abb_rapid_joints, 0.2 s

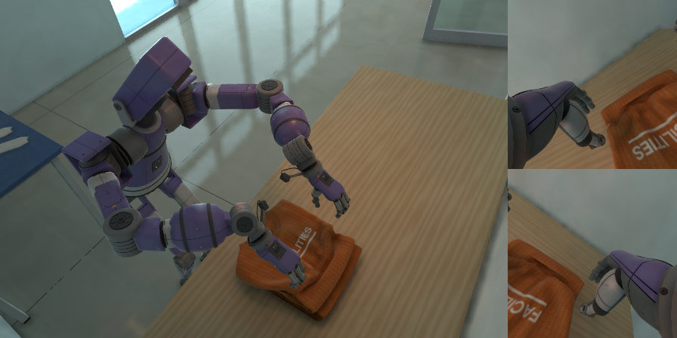R joints 125 28 -99 76 -114 61 -125, 685 -104 209, 4 0 -100, 100 2 4, 50, tips 15 13 125, 21 76 125, 4 80 125, -13 77 121. L joints 120 33 -90 79 61 -66 53, 680 138 211, 4 1 -100, -100 -2 -4, 55, tips 15 -12 125, 21 -83 126, 5 -80 126, -12 -80 122. Torso joints 414. Base. Camera 948 -466 1134, -45 50 -74, 81 58 -10
T_ROB_R: MoveAbsJ [125.2,27.8,-98.7,75.7,-113.5,60.9,-125.0], vmax, fine, tool0;
T_ROB_R: g_MoveTo 49.8;
T_ROB_R: Set_thumb [15.1,13.1,124.6];
T_ROB_R: Set_index [21.1,75.9,125.5];
T_ROB_R: Set_middle [4.5,79.8,125.2];
T_ROB_R: Set_ring [-12.7,76.7,121.4];
T_ROB_L: MoveAbsJ [120.3,32.7,-90.0,78.6,61.4,-66.4,53.0], vmax, fine, tool0;
T_ROB_L: g_MoveTo 54.7;
T_ROB_L: Set_thumb [15.4,-12.1,124.6];
T_ROB_L: Set_index [21.1,-83.2,125.7];
T_ROB_L: Set_middle [4.5,-80.4,125.5];
T_ROB_L: Set_ring [-12.1,-80.2,121.6];
Set_torso [414.4];
Set_base [0.0,0.0,0.0];

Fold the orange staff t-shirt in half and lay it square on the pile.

T_ROB_R: MoveAbsJ [123.3,25.5,-99.1,71.3,-114.4,58.5,-125.9], vmax, fine, tool0;
T_ROB_R: g_MoveTo 41.9;
T_ROB_R: Set_thumb [15.0,17.1,124.6];
T_ROB_R: Set_index [21.1,70.9,125.5];
T_ROB_R: Set_middle [4.5,74.8,125.1];
T_ROB_R: Set_ring [-12.7,71.7,121.4];
T_ROB_L: MoveAbsJ [118.7,30.5,-90.8,74.5,60.2,-63.2,52.5], vmax, fine, tool0;
T_ROB_L: g_MoveTo 47.3;
T_ROB_L: Set_thumb [15.4,-16.1,124.6];
T_ROB_L: Set_index [21.1,-79.2,125.7];
T_ROB_L: Set_middle [3.5,-75.4,125.5];
T_ROB_L: Set_ring [-12.1,-75.2,121.6];
Set_base [0.0,0.2,0.0];
